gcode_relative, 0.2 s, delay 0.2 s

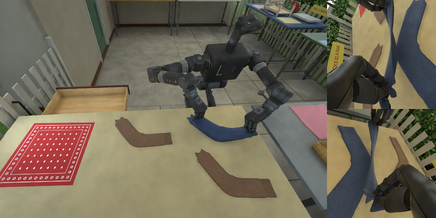R 473 -345 240, -1 0 -100, 84 54 -1, 0, tips 15 39 125, 23 52 126, 4 51 125, -12 47 122, -28 49 109. L 613 -102 241, 30 -1 -95, 3 100 0, 0, tips 15 -39 125, 20 -53 126, 4 -51 126, -12 -47 122, -27 -49 109. Base. Camera 1008 -661 902, -68 14 -72, 18 98 2

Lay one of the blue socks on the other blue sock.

T1 G91 G1 X4.6 Y5.9 Z-29.4 A0.1 B-0.5 C1.0 S0.0
T2 G91 G1 X-0.3 Y8.3 Z-29.6 A0.1 B5.2 C1.0 S0.0
